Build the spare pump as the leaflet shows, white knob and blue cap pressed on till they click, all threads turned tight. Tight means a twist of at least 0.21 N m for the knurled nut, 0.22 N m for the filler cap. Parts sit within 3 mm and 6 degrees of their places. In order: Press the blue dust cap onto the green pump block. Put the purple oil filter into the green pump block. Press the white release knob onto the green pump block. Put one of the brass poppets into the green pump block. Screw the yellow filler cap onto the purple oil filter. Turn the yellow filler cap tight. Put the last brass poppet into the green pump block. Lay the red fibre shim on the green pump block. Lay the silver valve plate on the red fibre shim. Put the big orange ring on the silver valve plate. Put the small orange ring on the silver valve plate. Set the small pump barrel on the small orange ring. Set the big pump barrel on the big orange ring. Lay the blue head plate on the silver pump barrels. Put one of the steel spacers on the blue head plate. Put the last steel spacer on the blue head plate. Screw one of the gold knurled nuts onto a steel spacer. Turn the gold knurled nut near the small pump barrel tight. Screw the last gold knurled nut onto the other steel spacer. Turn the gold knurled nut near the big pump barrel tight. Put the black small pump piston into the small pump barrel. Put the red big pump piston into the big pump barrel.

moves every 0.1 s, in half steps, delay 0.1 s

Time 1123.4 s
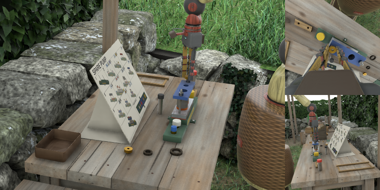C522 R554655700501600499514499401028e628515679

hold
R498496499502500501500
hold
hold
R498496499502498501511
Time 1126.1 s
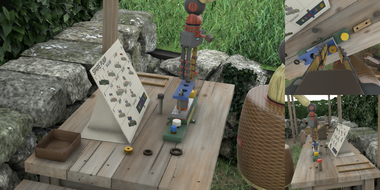C522 R554655700500600500546500589039e628515679

R500498500500390500500
R503498500500392500500
R503498500500392500500
R503496500502392501500
R502496501502392501500
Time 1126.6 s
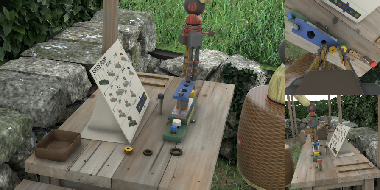C522 R554655700500600500448500586039e629515679

R502498501501392498500
R502498501501392498500
R501498498500392500500
R503496500500392500500
R503496500500398500500
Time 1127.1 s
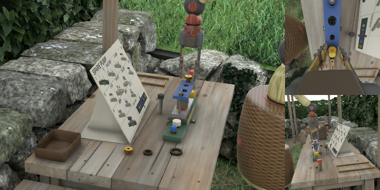C522 R554655700500600500400500501039e628515679

R502498501500436500500
R502498501500478500500
hold
R503496500500500500481
hold
hold
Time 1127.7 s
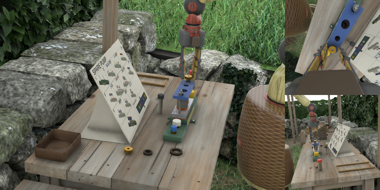C522 R554655700500600500404500473039e628515679

hold
hold
hold
hold
hold
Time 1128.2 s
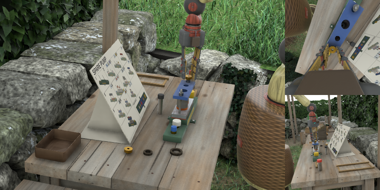C522 R554655700500600500404500473028e628515679

hold
hold
R500498500500508500500
R500498500500546500500
R502498501499586502500
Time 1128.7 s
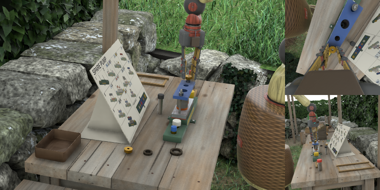C522 R554655700500600500401500487028e628515679

R502498501500604503500
R502498501502608501500
R503498500502608501500
R503498500499608502500
R503498500499610502500
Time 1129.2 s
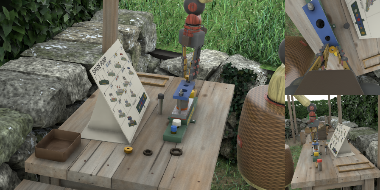C522 R554655700501600500435500576028e628515679

R503498500500610503500
R503498500502608501500
R501498498502608501500
R501498498500608500500
R501496498499608502500
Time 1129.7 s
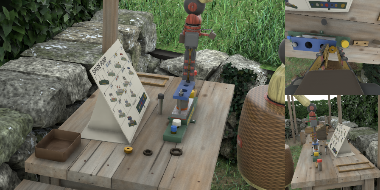C522 R554655700501600500531500595028e628515679

R501496498500608503500
R501496498502610501500
R501496498499610502500
R501496498499608502500
R501496498499608502500
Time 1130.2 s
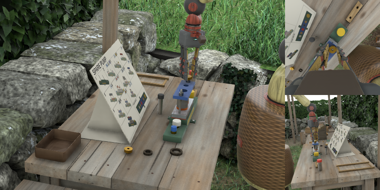C522 R554655700500600500597500523028e628515679

R500496497499608502500
R500496497500608503500
R500496497500610503500
R500496497500610503500
R500496497500608503500
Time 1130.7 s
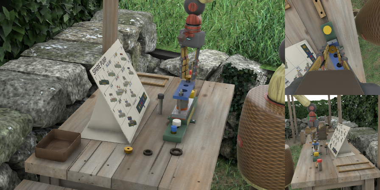C522 R554655700501600500571499429028e628515679

R500496497500608503500
R498496499500602503500
R500496500500564503500
hold
R500496500502504501500
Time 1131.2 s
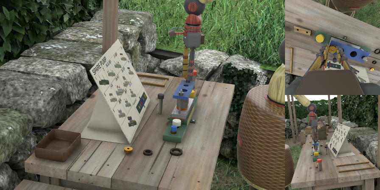C522 R554655700500600500510500401028e628515679

hold
hold
R500496500500498503511
hold
hold
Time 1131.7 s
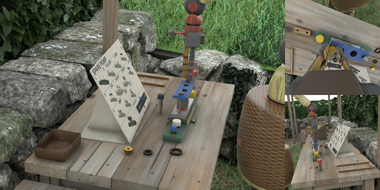C522 R554655700500600500510500400028e628515679

R500496500500500500500
hold
hold
hold
R503496500
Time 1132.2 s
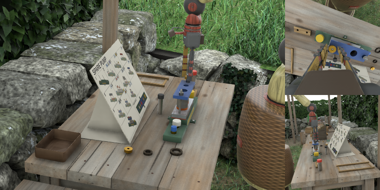C522 R554655700500600500509500400039e628515679

hold
hold
hold
R501470498
R499442494500496500511
R492430481500486500500
